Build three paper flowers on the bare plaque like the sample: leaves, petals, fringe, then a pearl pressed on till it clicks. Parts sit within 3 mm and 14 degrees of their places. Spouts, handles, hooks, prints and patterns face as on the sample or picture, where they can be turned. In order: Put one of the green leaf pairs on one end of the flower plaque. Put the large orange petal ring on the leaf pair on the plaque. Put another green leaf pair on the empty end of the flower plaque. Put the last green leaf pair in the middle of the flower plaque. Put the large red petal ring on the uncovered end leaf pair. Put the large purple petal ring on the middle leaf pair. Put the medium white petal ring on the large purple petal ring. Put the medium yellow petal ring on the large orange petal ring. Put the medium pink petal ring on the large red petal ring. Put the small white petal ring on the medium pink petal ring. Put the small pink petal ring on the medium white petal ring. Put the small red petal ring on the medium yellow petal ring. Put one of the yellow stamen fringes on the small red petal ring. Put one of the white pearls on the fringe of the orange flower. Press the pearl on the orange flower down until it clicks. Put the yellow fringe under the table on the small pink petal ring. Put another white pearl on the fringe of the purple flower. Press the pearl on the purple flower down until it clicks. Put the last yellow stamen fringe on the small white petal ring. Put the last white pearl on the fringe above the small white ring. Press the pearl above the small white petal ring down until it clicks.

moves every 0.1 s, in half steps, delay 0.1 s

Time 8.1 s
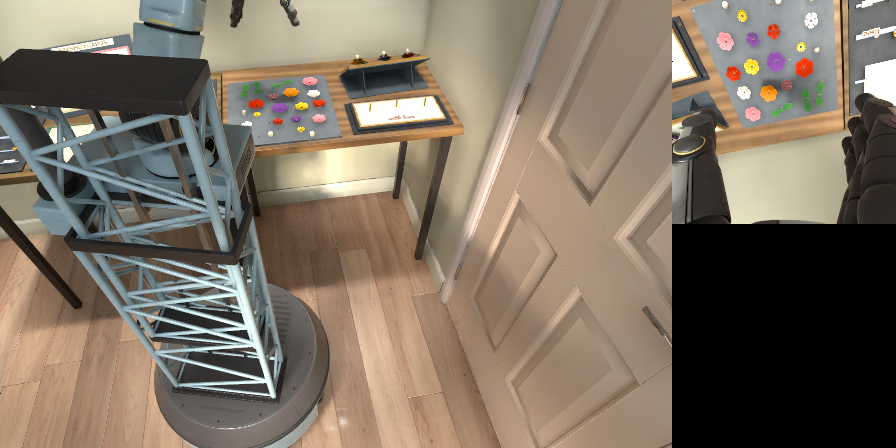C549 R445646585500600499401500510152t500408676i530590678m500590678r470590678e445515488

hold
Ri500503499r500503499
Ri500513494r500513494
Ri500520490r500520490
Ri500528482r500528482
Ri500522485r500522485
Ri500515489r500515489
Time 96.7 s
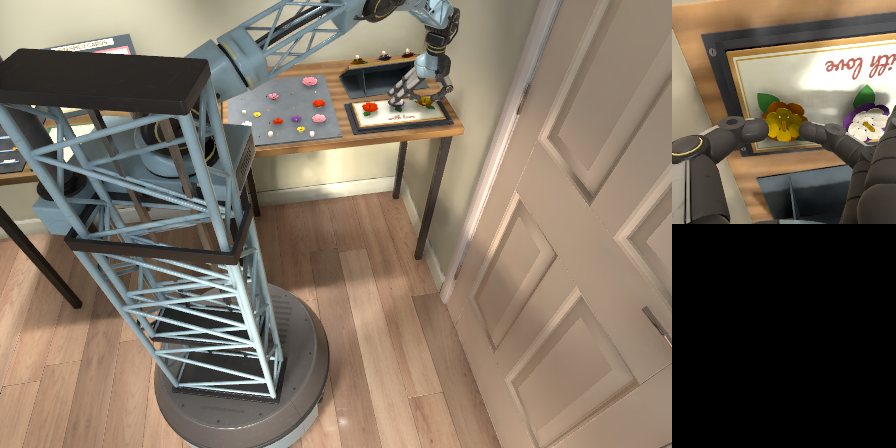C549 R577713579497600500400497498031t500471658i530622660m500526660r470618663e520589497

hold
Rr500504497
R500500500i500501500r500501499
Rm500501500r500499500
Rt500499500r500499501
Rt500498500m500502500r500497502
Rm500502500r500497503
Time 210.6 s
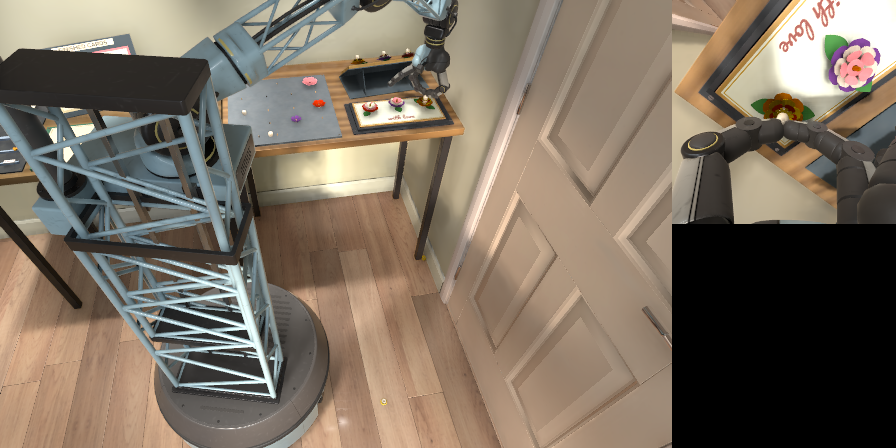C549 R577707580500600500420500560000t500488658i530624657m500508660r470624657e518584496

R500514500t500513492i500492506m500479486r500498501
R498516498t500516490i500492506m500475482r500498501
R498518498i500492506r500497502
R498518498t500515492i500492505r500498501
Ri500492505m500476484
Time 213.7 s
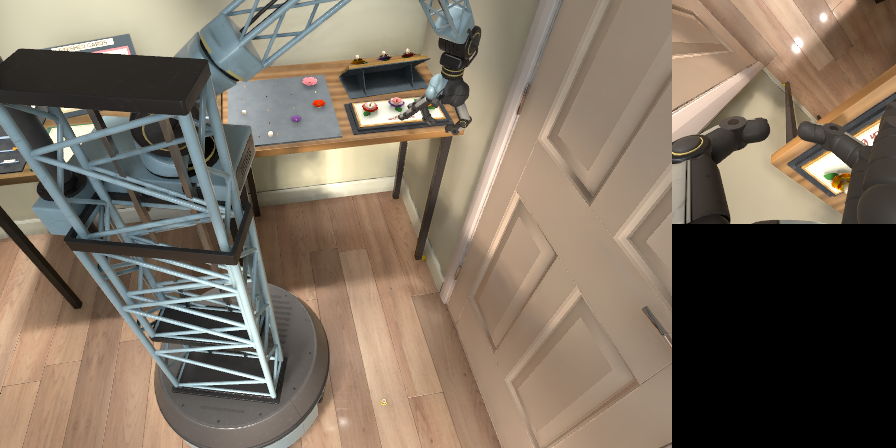C549 R579700519500600500419500559029t500472658i530619662m500525660r470622659e520554459

R503500418
R502500444
R502500466
R498500486
hold
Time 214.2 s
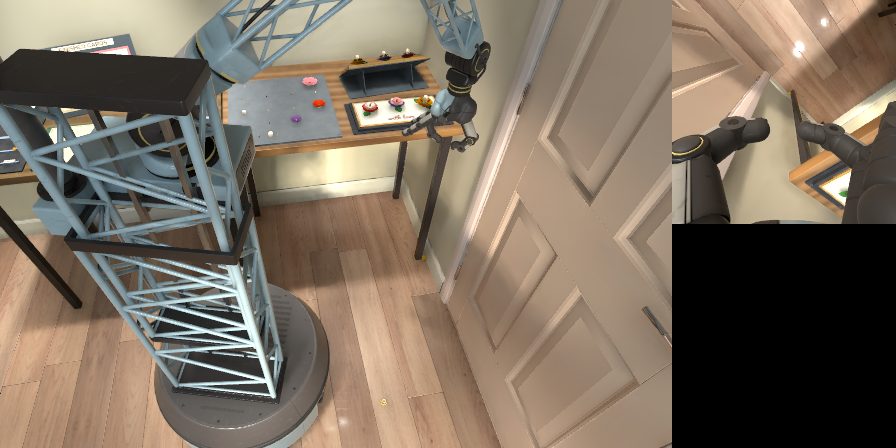C549 R580700502500600500419500559029t500472658i530619662m500525660r470622659e519549447

hold
hold
R500502500
R500506500
R500512500e502514498
R500518500e500522498
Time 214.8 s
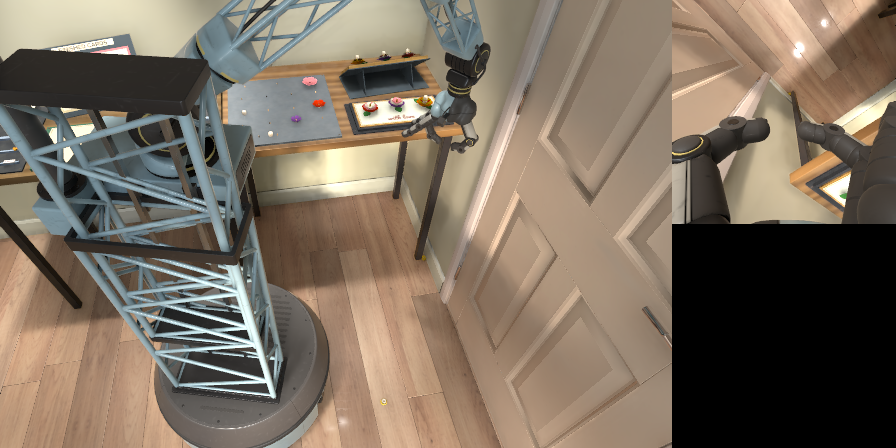C549 R580701502500600500419500559029t500472658i530619662m500525660r470622659e520549447

R500526500e498528498
R500530502e500532500
R500538500e500538500
R500542500e500542500
R500548500e502546500
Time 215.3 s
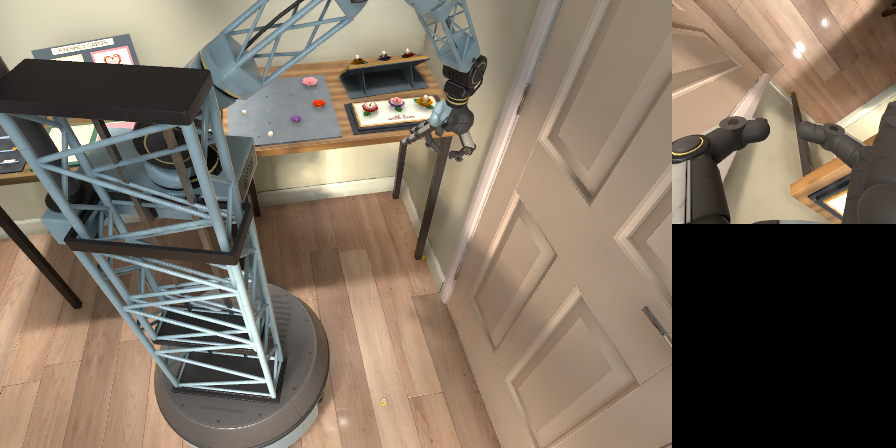C549 R580709502500600500420500559029t500472658i530619662m500525660r470622659e520557446

R500550500e504546502
R500548500e502544502
R498544500e500542500
R498540500e498540500
R500538500e498540500
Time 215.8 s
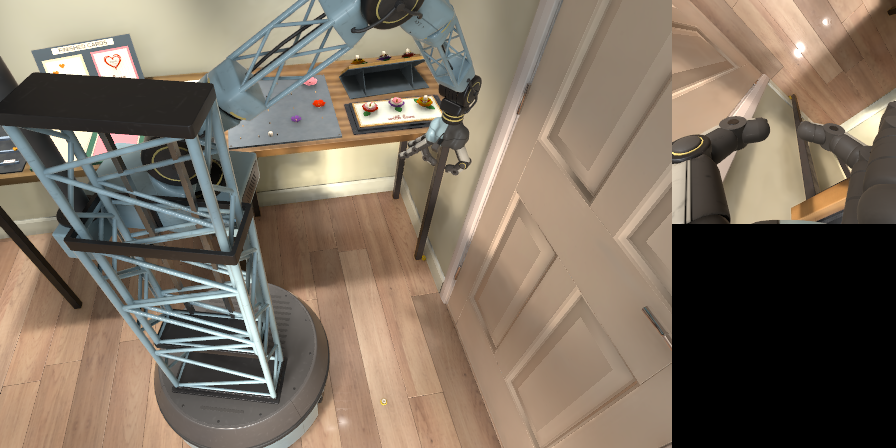C549 R580723502500600500420500559029t500472658i530619662m500525660r470622659e520570447

R500540500e500542500
R500542500e500542500
R500542500e500542500
R500540500e500540500
R500538500e500538500
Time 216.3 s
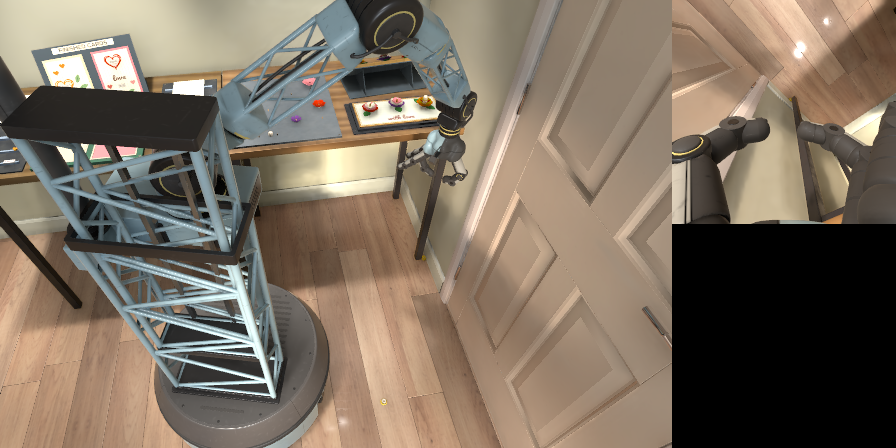C549 R580734502500600500419500559029t500472658i530619662m500525660r470622659e520581447

R500538500e500538500
R498538500e500538500
R498538500e500538500
R500538500e500538500
R500536500e498538498
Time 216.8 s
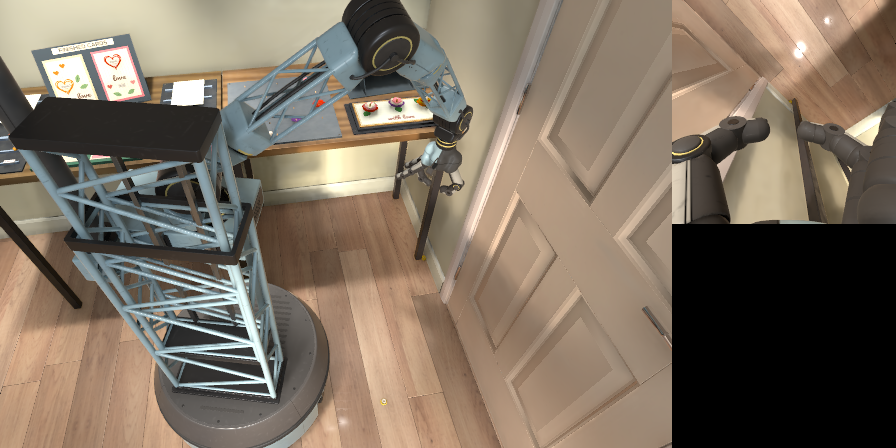C549 R580743502500600500420500559029t500472658i530619662m500525660r470622659e520592447

R500538500e498540500
R500540500e500542500
R500540500e500540500
R500538500e500540500
R500542500e500542500
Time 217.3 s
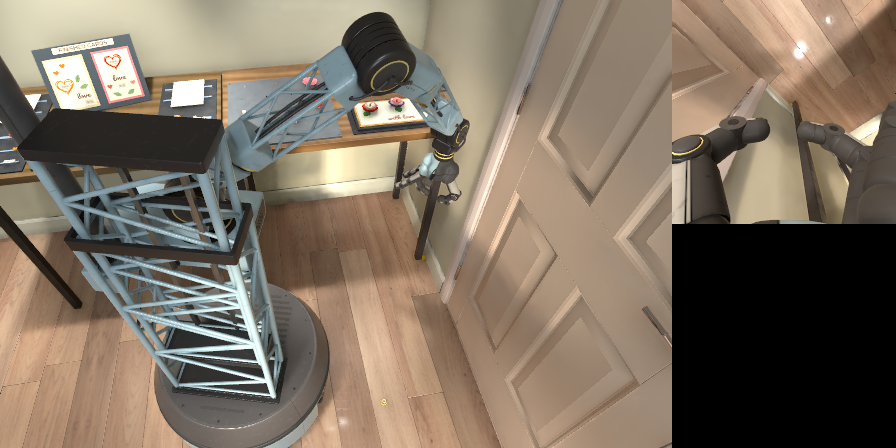C549 R580755502500600500420500559029t500472658i530619662m500525660r470622659e520603447

R500542500e500542500
R498542500e500542500
R498540500e500540500
R500538500e500540500
R500540500e500540500
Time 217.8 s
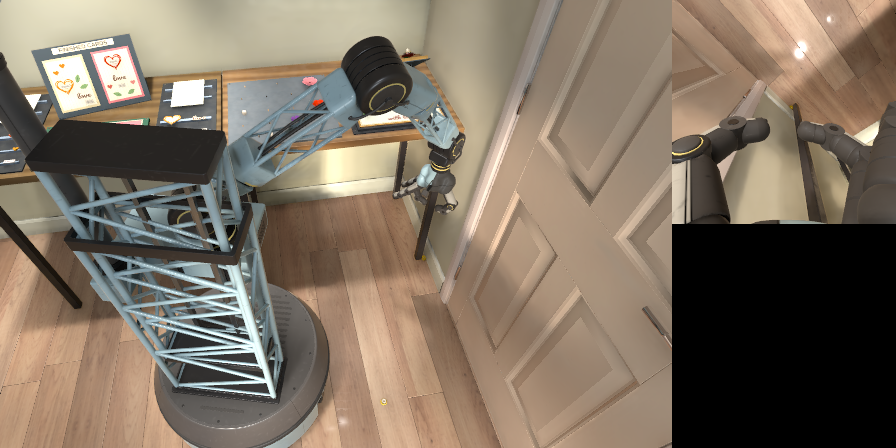C549 R580767502500600500420500559029t500472658i530619662m500525660r470622659e520614447

R500542500e500542500
R500542500e500542500
R500540500e500540500
R500538500e500540500
R500540500e500542500
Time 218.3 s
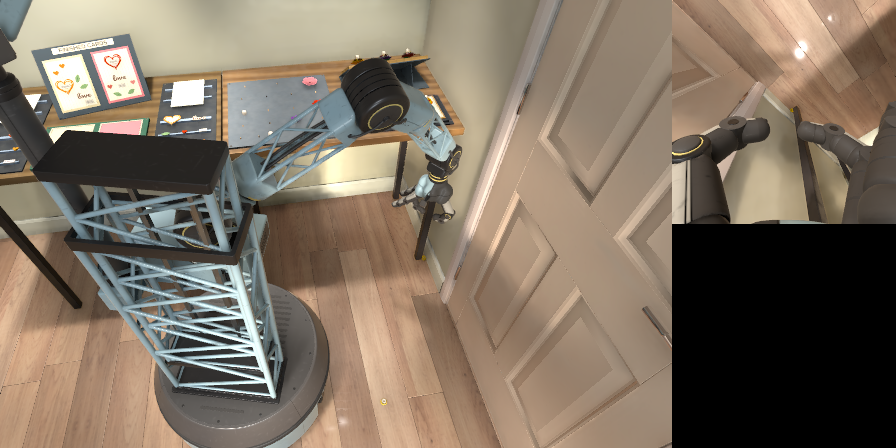C549 R580778502500600500420500559029t500472658i530619662m500525660r470622659e520625447

R500542500e500542500
R500540500e500540500
R500540500e500540500
R500538500e500540500
R500538500e500540500
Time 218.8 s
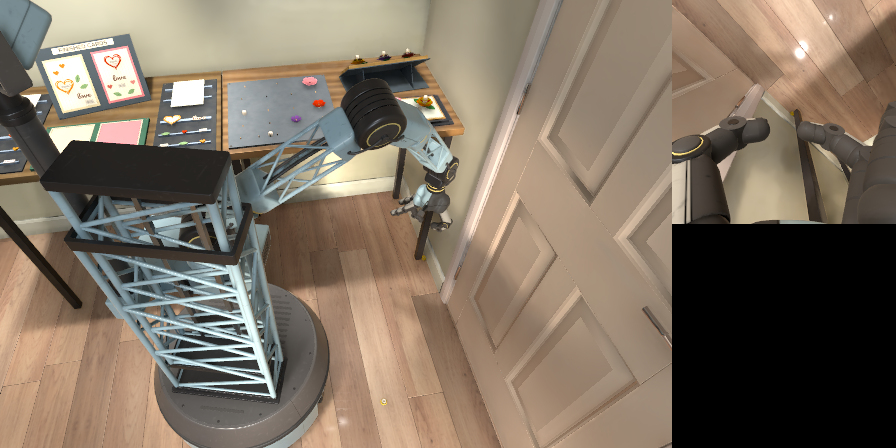C549 R580789502500600500420500559029t500472658i530619662m500525660r470622659e520636447

R500538500e498538500
R498536500e498538498
R498528500e496534498
R500520500e496526498
R500516500e500518500
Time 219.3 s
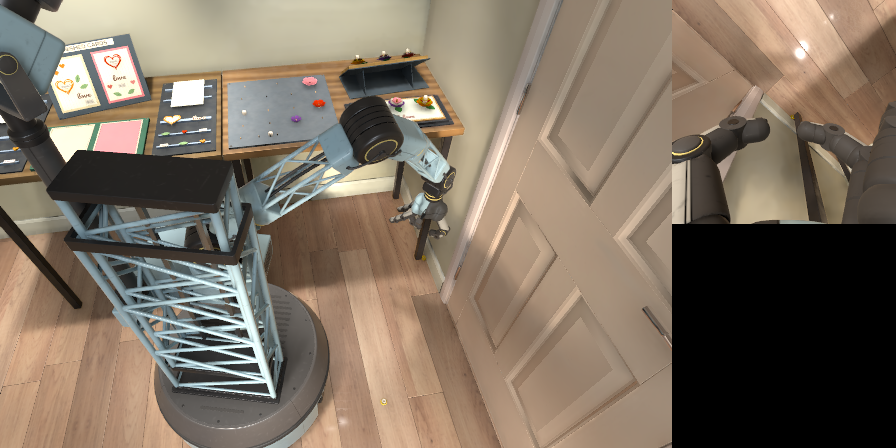C549 R580797502500600500420500559029t500472658i530619662m500525660r470622659e520647446

R500510500e502510500
Re502504500
R500502500
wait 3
R500502500
R500510500e500510502
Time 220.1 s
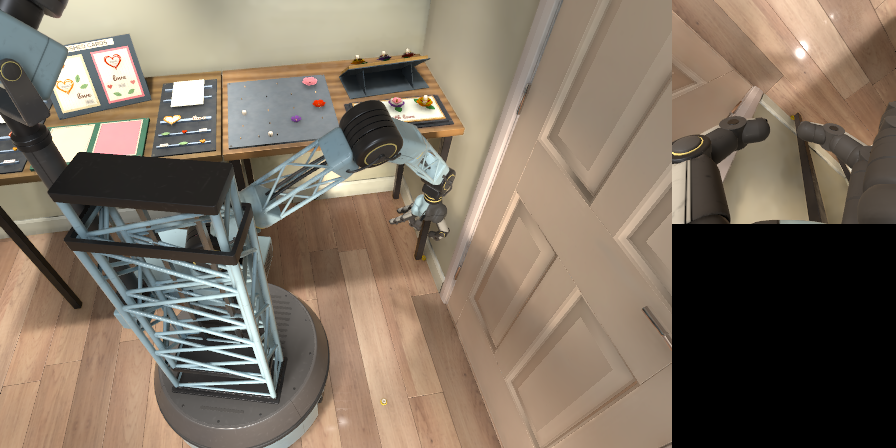C549 R580800502500600500420500559029t500472658i530619662m500525660r470622659e520649446

R500524500e500524500
R500538500e500536500
R500546500e502544502
R500552500e504548502
R500546500e502544500
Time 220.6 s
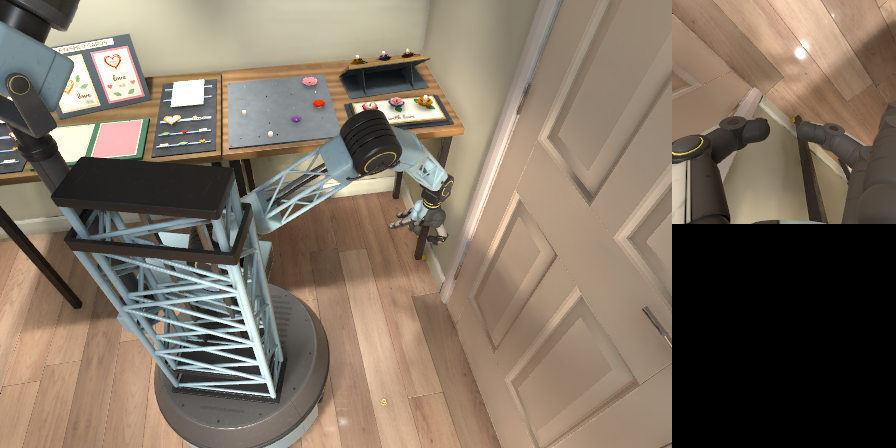C549 R580807502500600500420500559029t500472658i530619662m500525660r470622659e520656446

R500540500e500540500
R498538500e498538500
R498540500e500540500
R500536500e498538500
R502538500e500540500
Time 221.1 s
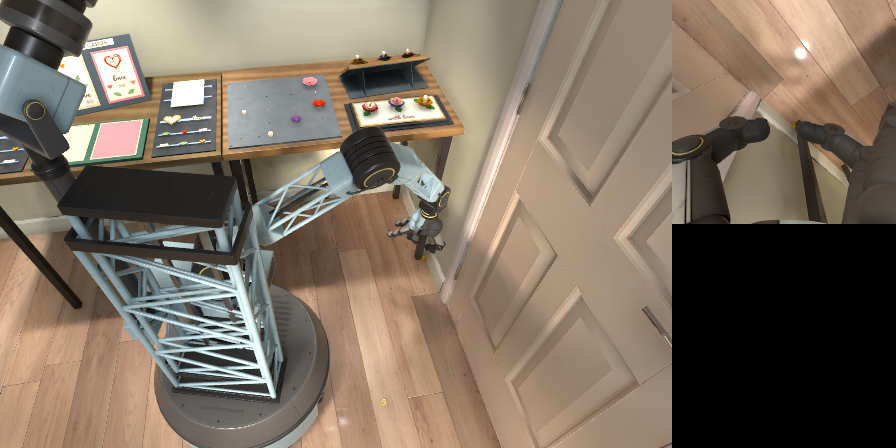C549 R580819502500600500420500559029t500472658i530619662m500525660r470622659e520668447

R500538500e500540500
R500542500e500540500
R500540500e500540500
R500538500e500540500
R500530500e496534498
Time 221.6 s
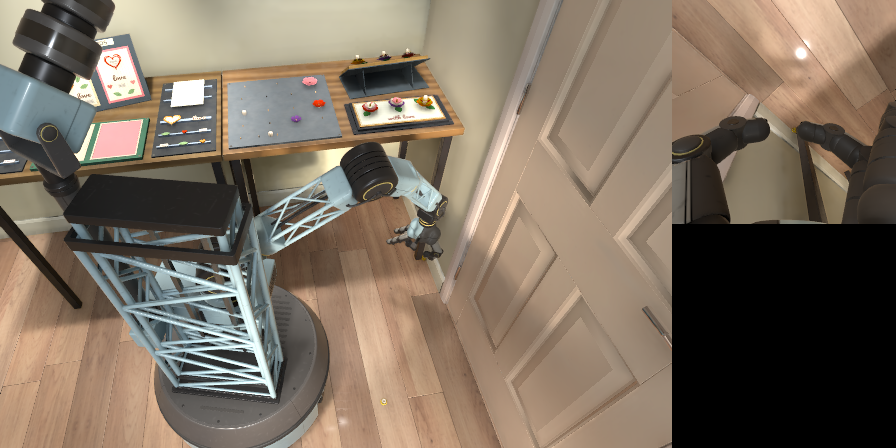C549 R580829502500600500420500559029t500472658i530619662m500525660r470622659e520679447

R500518500e494524497
hold
hold
hold
hold
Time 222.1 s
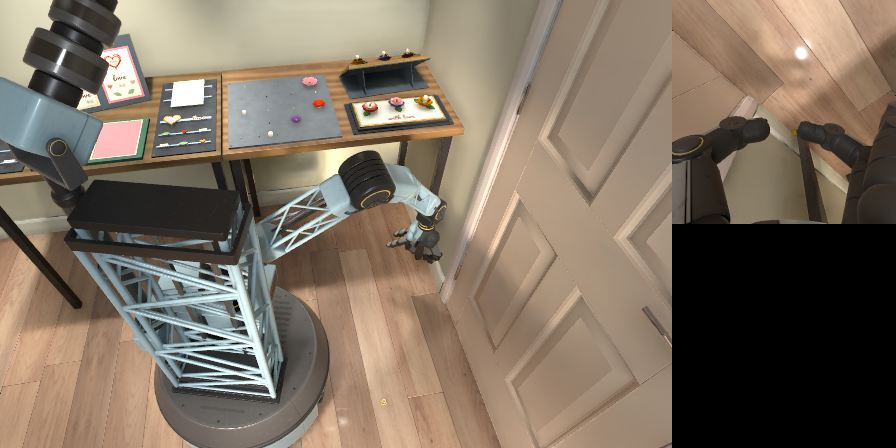C549 R580834502500600500420500559029t500472658i530619662m500525660r470622659e519684446

hold
R502532514500504500500
R507562529500508500500
R506576537500508500500
R508568535500510498500
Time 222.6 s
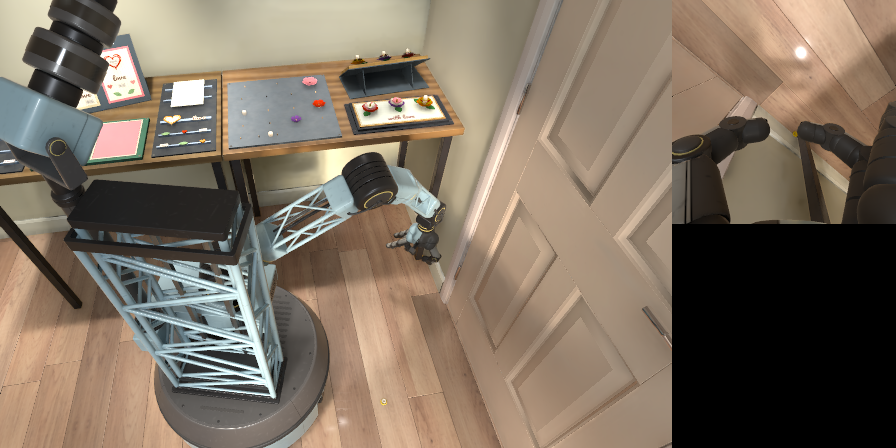C549 R580841505499600500421500562029t500472658i530619662m500525660r470622659e522689450

R508570535500510500500
R508570533500510500500
R508570535500510498500
R508570535500508498500
R508570535500508498500
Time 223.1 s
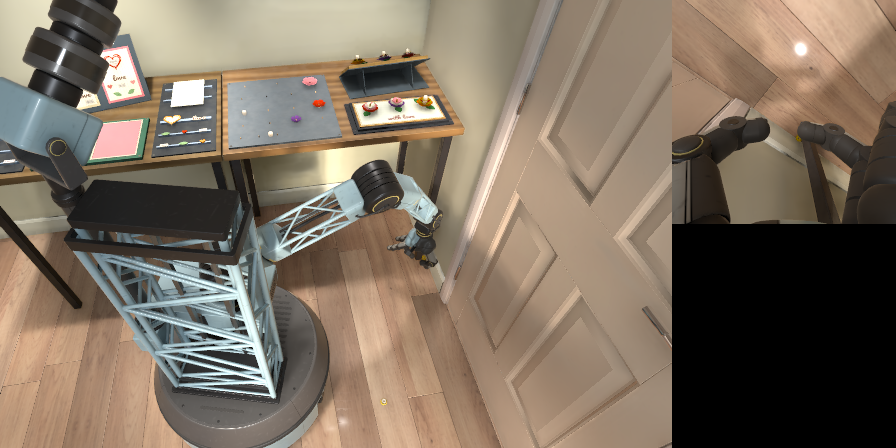C549 R583860515499600500428500569029t500472658i530619662m500525660r470622659e528705461

R508570535500510498500
R508568535500510498500
R508570535502510498500
R508570535502510498500
R506564533500508498500
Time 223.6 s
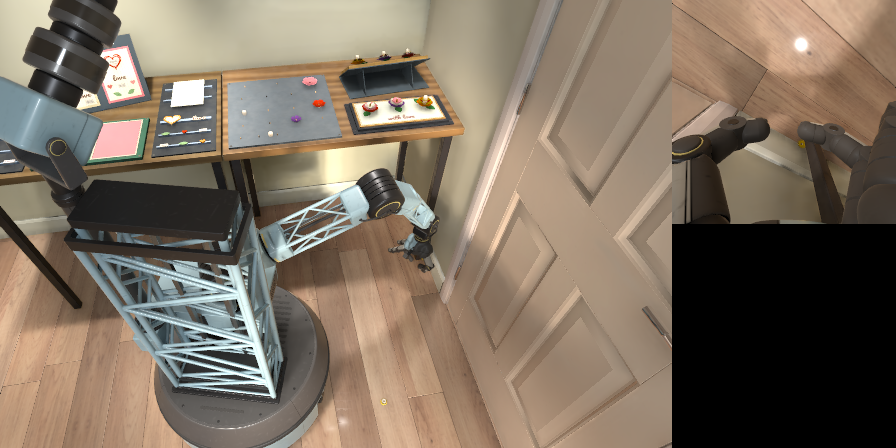C549 R585880524500600500434500575029t500472658i530619662m500525660r470622659e532722472

R504538519
R501512506
hold
hold
R502502498500506500500
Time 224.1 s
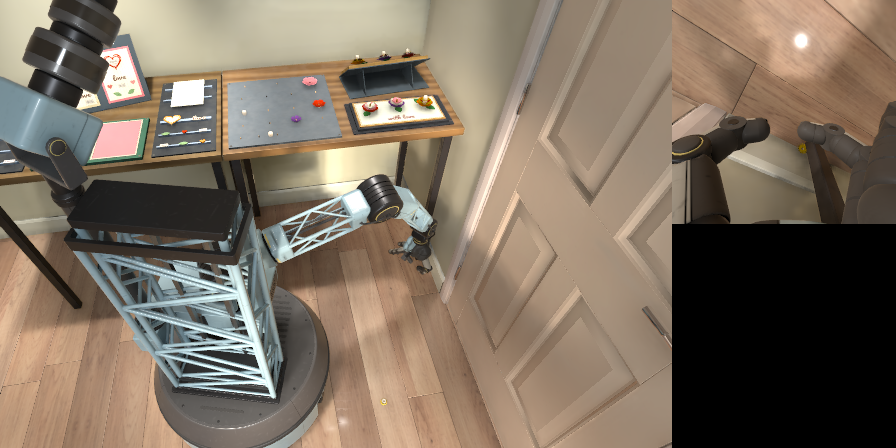C549 R586889529500600500437500578029t500473658i530619662m500525660r470622659e533731476

R505506494500510500500
R507512493500516500500
R509516489500522500500
R512522487498530500500
R516526484496534498500e504526504
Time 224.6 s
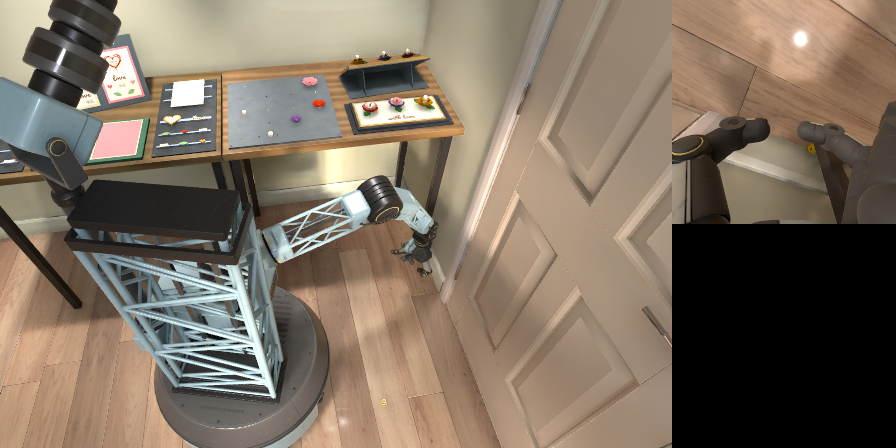C549 R588891527500600500447500585029t500473658i530619662m500525660r470622659e533733477

R516530484496536498500e506530497
R518530482498540498500e506532501
R518530482498540500500e504534504
R514530483496540500500e504534500
R509528491496538500500e504534498
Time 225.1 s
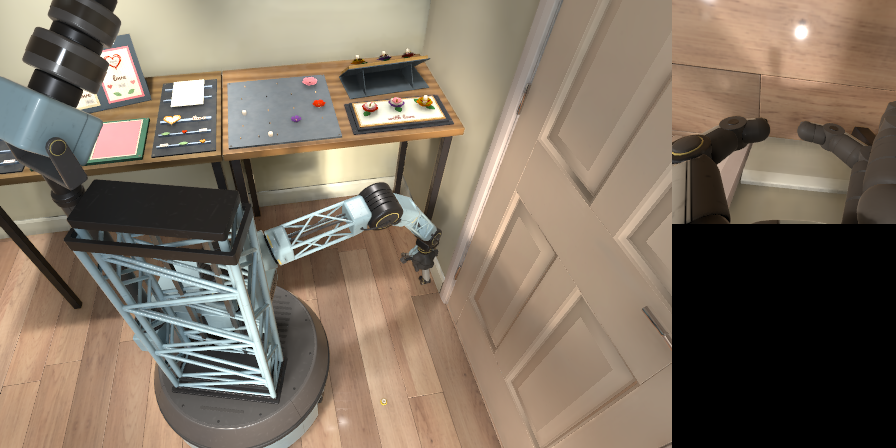C549 R592899523500600496480504598029t500473658i530619662m500525660r470622659e534742478

R504526498498536500500e502530500
R500524498498530500500e502528504
R500520500498524498500e502522500
R500512500498518498500
R500508504500512500500
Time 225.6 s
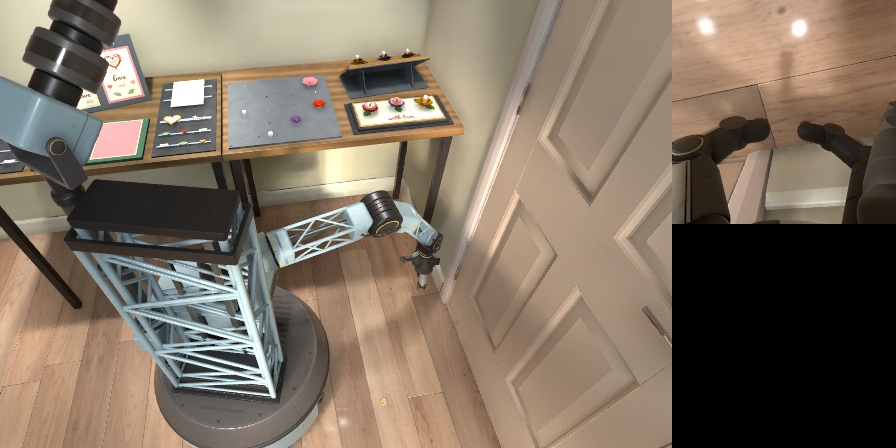C549 R593905521499600494509506599029t500473658i530619662m500525660r470622659e535750478

R498512518e502524504
R496520532e500534502
R496520538500500500500e500538504
R496514532
R500508522
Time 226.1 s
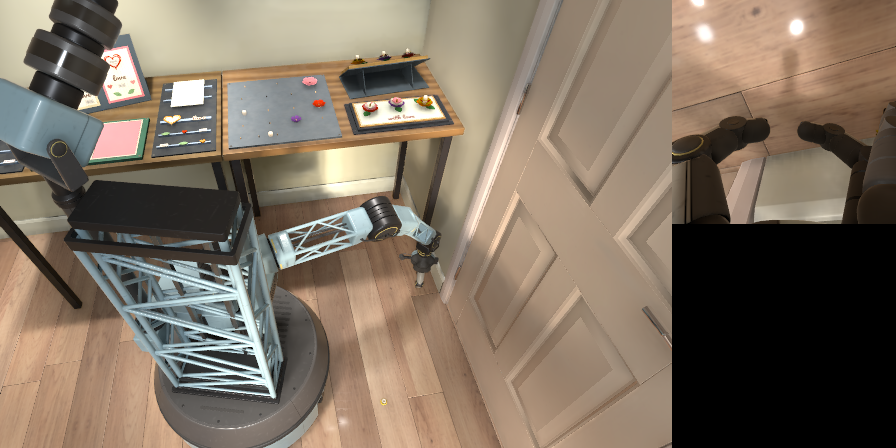C549 R593910527498600493517507598029t500473658i530619662m500525660r470622659e535757479

R500506514e500514496
Re505510491
R500500500
hold
hold
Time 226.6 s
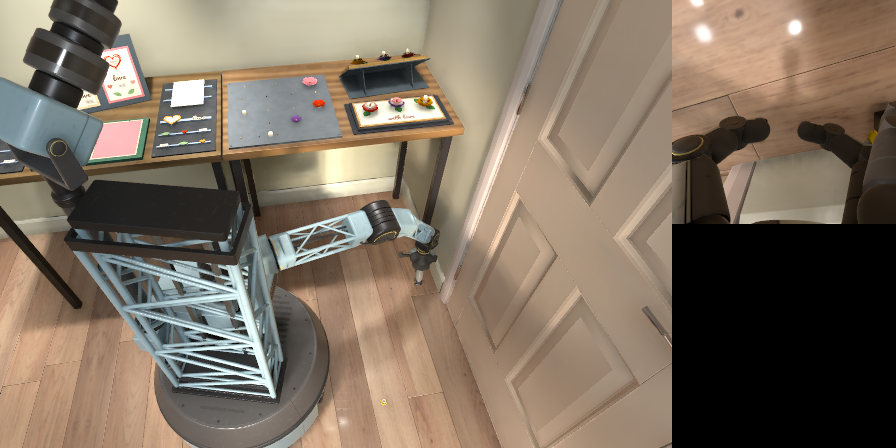C549 R593911530499600493517507598029t500473658i530619662m500525660r470622659e534760479

hold
R502500498
R504500498
R506500501
hold
R504498500
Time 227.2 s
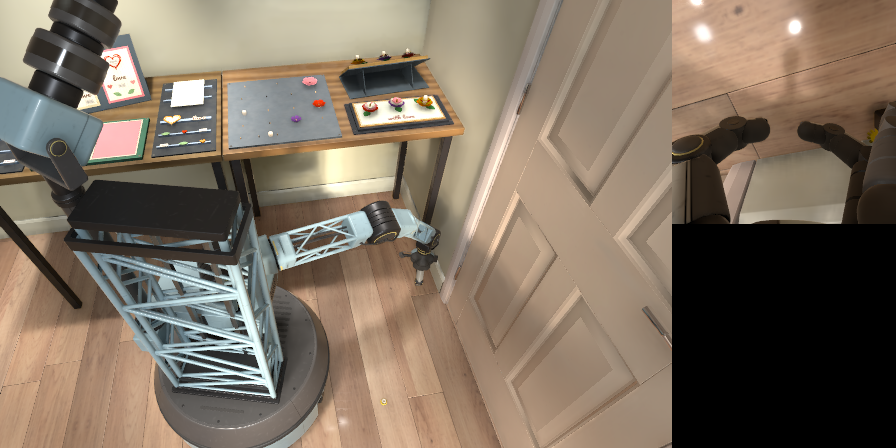C549 R594911530499600494517507598029t500473658i530619662m500525660r470622659e535761479

R506498501
R506500501
R500500500r500502498
hold
Rr500505495
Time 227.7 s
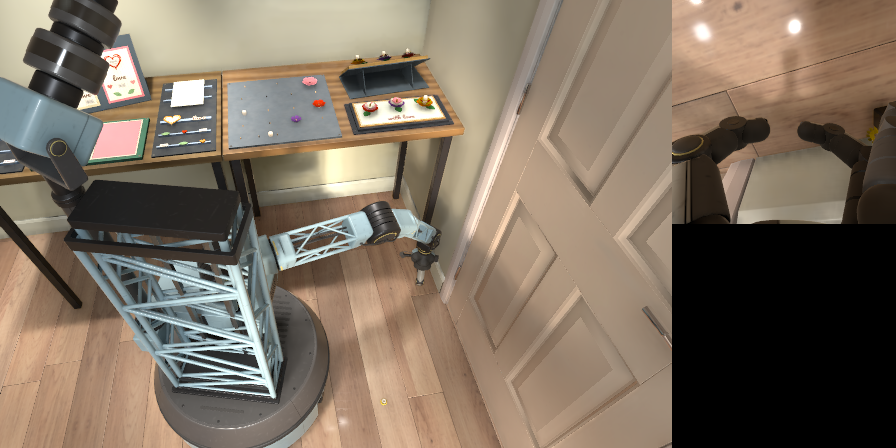C549 R594911530499600494516506598029t500473658i530619662m500525660r470622660e535761478

Rr500505495
hold
Rr500503498
Rr500503497
R498500502r500503497
R498500504r500504496
R498500504
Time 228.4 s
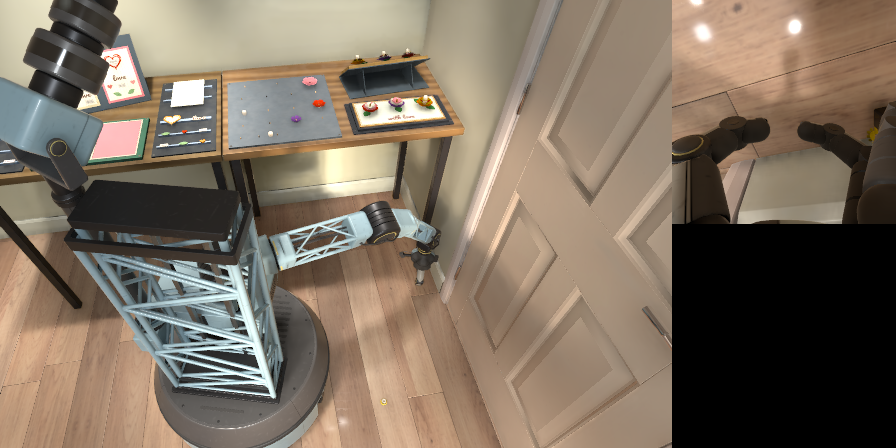C549 R594911531499600494517507598029t500472658i530619662m500525660r470624658e534761479

R498500504r500501499
R497500506
R499500508e500506500
R499500506e500504496
R500500504e502506498
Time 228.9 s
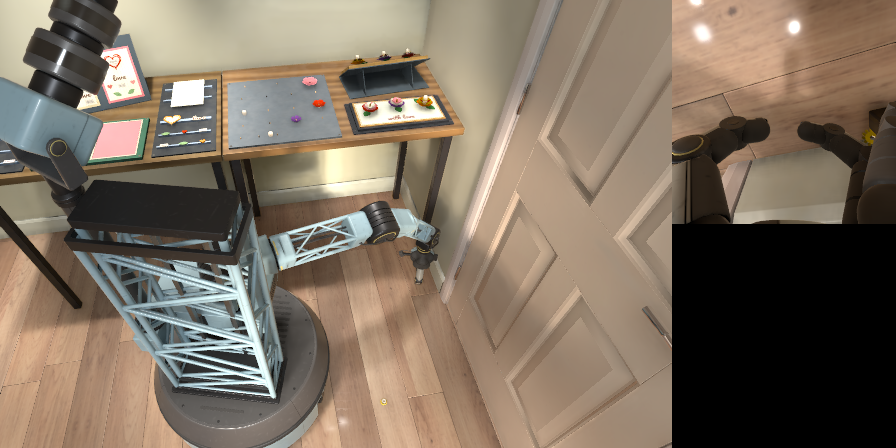C549 R594911532499600494517507598029t500472658i530619662m500525660r470625656e534762479

R497498506
R497498506
R499498506r500500501
R499502506
hold
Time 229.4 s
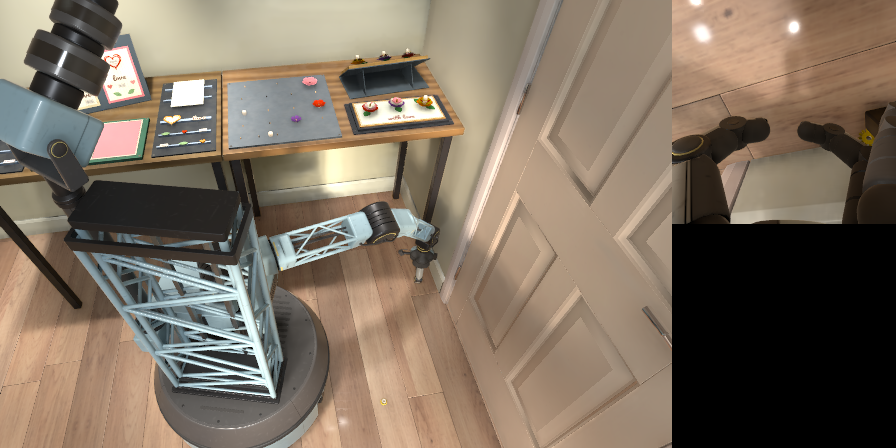C549 R593911533499600494517507598029t500472658i530619662m500525660r470625656e534762479

R500500498r500501499
hold
hold
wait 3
R498502496
R499504492
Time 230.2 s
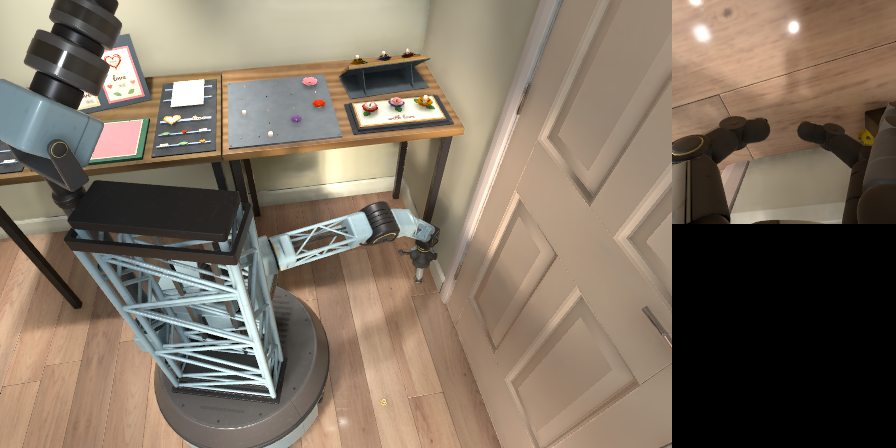C549 R593911533499600494517506598029t500472658i530619662m500525660r470625657e534763479

R501510494
R500514496
R500516498r500500499
R502510500r500501498
R500506502r500501499
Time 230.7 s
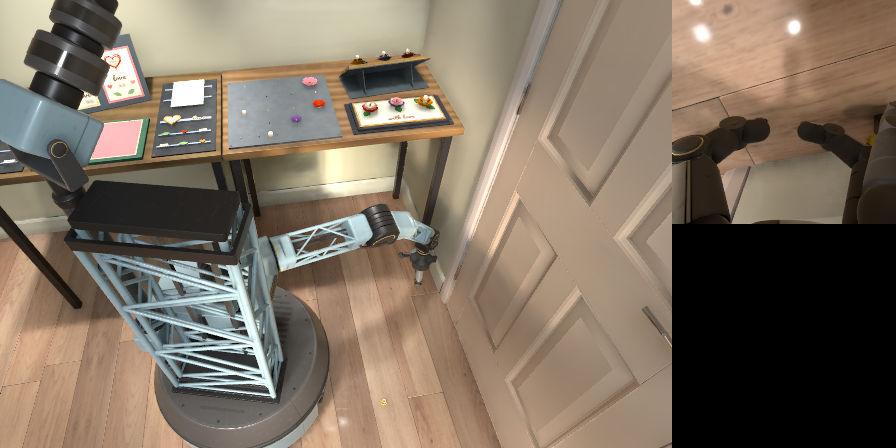C549 R593915532499600494517507598029t500472658i530619662m500525660r470623658e534765479

Rr500505496
R500500500
Rr500502498
hold
R500502500
R500504500
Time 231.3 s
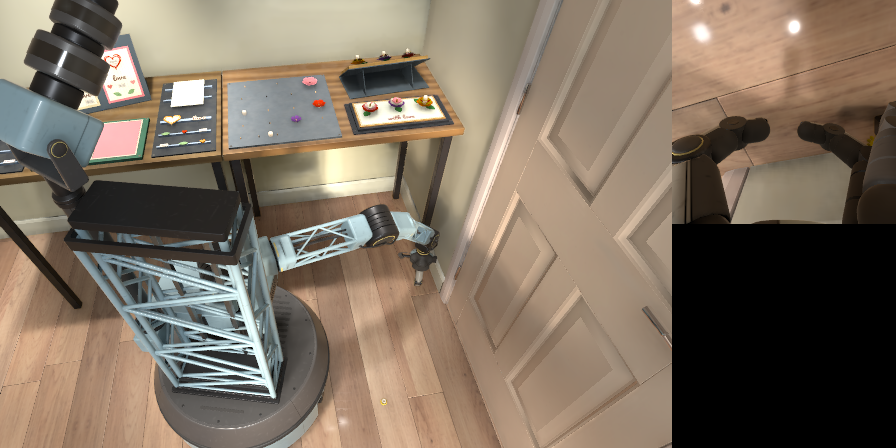C549 R594915532499600494517507598029t500472658i530619662m500525660r470625657e534766479

R500506500
R500506500
R500506500
R500506500
hold
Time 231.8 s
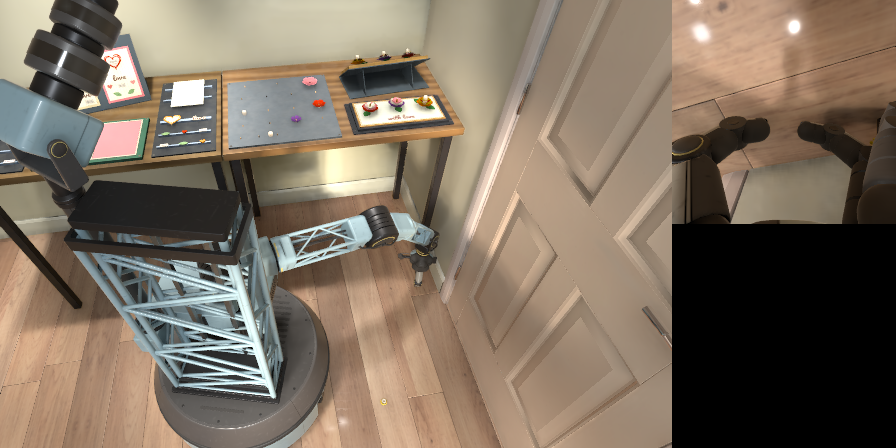C549 R594917532499600494517507598029t500472658i530619662m500525660r470625657e534767479

hold
hold
hold
hold
R500500500
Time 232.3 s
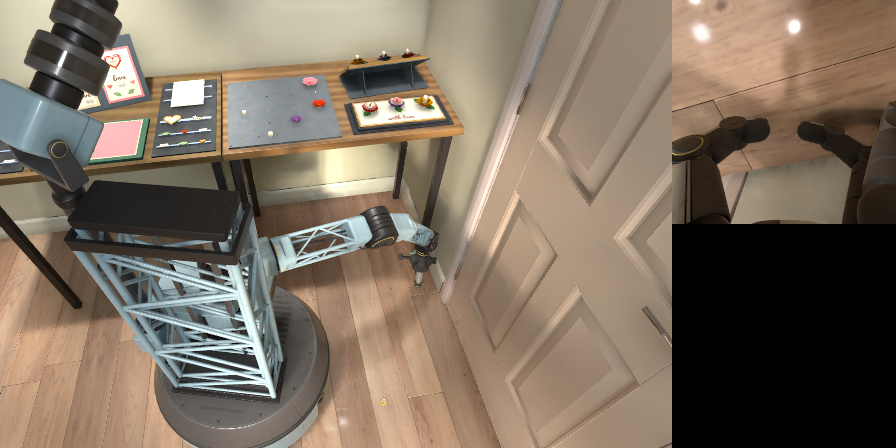C549 R594917532499600494517507598029t500472658i530619662m500525660r470625657e534768479

R500502500
R500504500
R500506500
hold
R500498500
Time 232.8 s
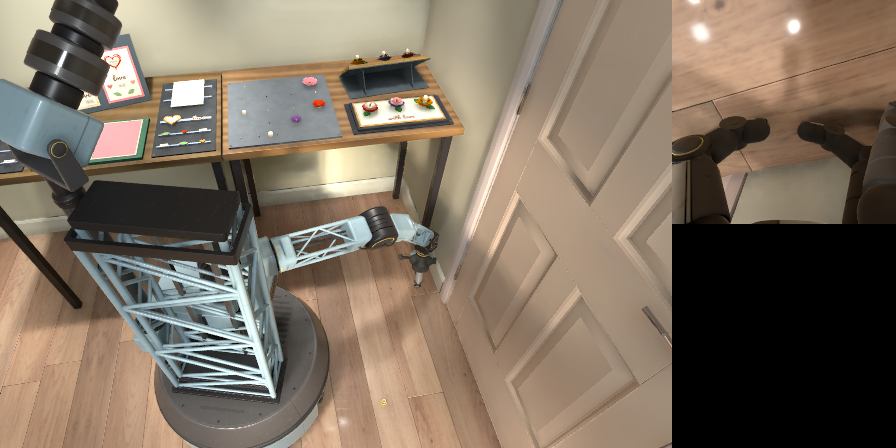C549 R594918532499600494517506598029t500472658i530619662m500525660r470625656e534768479

hold
hold
hold
hold
hold
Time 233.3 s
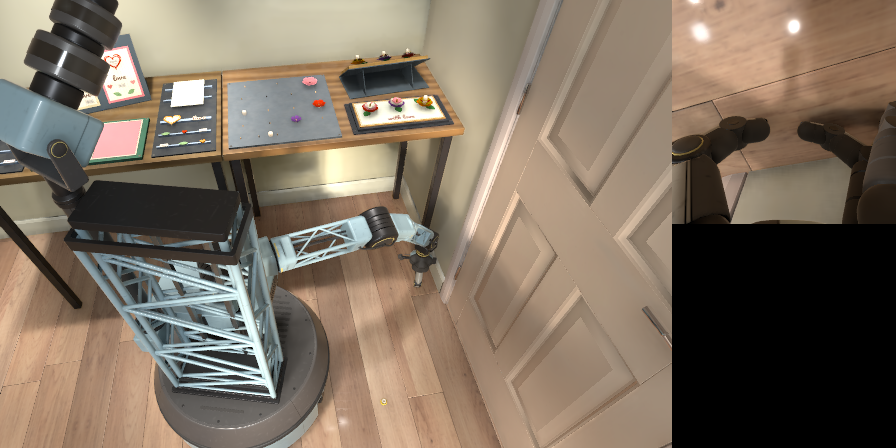C549 R594918532499600494517506598029t500472658i530619662m500525660r470625657e534768479

R500500498r500499501
R500500496
R501500494
R501498494
R501498492
